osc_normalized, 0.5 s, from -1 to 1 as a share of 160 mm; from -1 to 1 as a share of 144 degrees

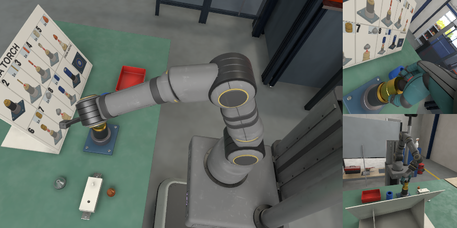R 491 -71 137, 0 0 -100, 25 -97 0, 32, tips 11 16 104, 18 61 105, 4 61 105. Base. Camera 304 345 815, -5 -57 -82, -99 -9 12

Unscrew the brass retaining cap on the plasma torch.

[-0.007, 0.006, -0.004, 0.004, 0.003, 0.296, 0.57, 0.003, -0.014, 0.006, 0.001, 0.007, 0.006, -0.002, 0.006, 0.000, 0.000, 0.000, 0.000]
